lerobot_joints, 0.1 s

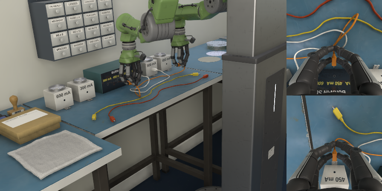R joints 19 -16 55 45 32 -104 -78, 440 -321 808, -3 0 -100, -3 100 0, 0, tips 19 -2 147, 18 8 148, -18 12 146, -18 -11 146. L joints -25 0 20 71 143 112 77, 447 30 806, 1 0 -100, 3 100 0, 0, tips 19 3 147, 18 -6 148, -18 -12 146, -18 12 146. Torso joints 811. Base. Camera -578 1012 1248, 66 -67 -34, -73 -68 -7
{"right_j1.pos": 18.5, "right_j2.pos": -16.2, "right_j3.pos": 55.2, "right_j4.pos": 45.3, "right_j5.pos": 31.8, "right_j6.pos": -103.7, "right_j7.pos": -77.6, "right_grip.pos": 0, "right_thumb_x.pos": 18.7, "right_thumb_y.pos": -1.9, "right_thumb_z.pos": 146.9, "right_index_x.pos": 18.4, "right_index_y.pos": 7.7, "right_index_z.pos": 147.7, "right_middle_x.pos": -18.4, "right_middle_y.pos": 12.2, "right_middle_z.pos": 146.0, "right_ring_x.pos": -18.4, "right_ring_y.pos": -11.3, "right_ring_z.pos": 146.1, "left_j1.pos": -24.8, "left_j2.pos": 0.4, "left_j3.pos": 20.1, "left_j4.pos": 71.3, "left_j5.pos": 143.3, "left_j6.pos": 111.6, "left_j7.pos": 76.8, "left_grip.pos": 0, "left_thumb_x.pos": 18.8, "left_thumb_y.pos": 3.4, "left_thumb_z.pos": 147.1, "left_index_x.pos": 18.4, "left_index_y.pos": -6.4, "left_index_z.pos": 147.6, "left_middle_x.pos": -18.4, "left_middle_y.pos": -11.9, "left_middle_z.pos": 146.0, "left_ring_x.pos": -18.4, "left_ring_y.pos": 11.6, "left_ring_z.pos": 145.9, "t1.pos": 810.7, "forward.pos": 0.0, "left.pos": 0.0, "turn_left.pos": 0.0}

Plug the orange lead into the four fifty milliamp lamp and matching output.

{"right_j1.pos": 18.3, "right_j2.pos": -14.7, "right_j3.pos": 54.5, "right_j4.pos": 44.3, "right_j5.pos": 31.8, "right_j6.pos": -103.5, "right_j7.pos": -77.5, "right_grip.pos": 0, "right_thumb_x.pos": 18.4, "right_thumb_y.pos": 23.0, "right_thumb_z.pos": 131.0, "right_index_x.pos": 18.4, "right_index_y.pos": -28.1, "right_index_z.pos": 124.1, "right_middle_x.pos": -18.4, "right_middle_y.pos": -19.6, "right_middle_z.pos": 127.5, "right_ring_x.pos": -18.4, "right_ring_y.pos": 21.0, "right_ring_z.pos": 126.7, "left_j1.pos": -24.4, "left_j2.pos": 1.6, "left_j3.pos": 19.8, "left_j4.pos": 70.2, "left_j5.pos": 143.5, "left_j6.pos": 111.3, "left_j7.pos": 76.5, "left_grip.pos": 0, "left_thumb_x.pos": 18.6, "left_thumb_y.pos": -21.9, "left_thumb_z.pos": 131.2, "left_index_x.pos": 18.4, "left_index_y.pos": 29.5, "left_index_z.pos": 123.3, "left_middle_x.pos": -18.4, "left_middle_y.pos": 20.3, "left_middle_z.pos": 127.3, "left_ring_x.pos": -18.4, "left_ring_y.pos": -20.3, "left_ring_z.pos": 127.3, "t1.pos": 810.7, "forward.pos": -0.1, "left.pos": 0.0, "turn_left.pos": 0.0}
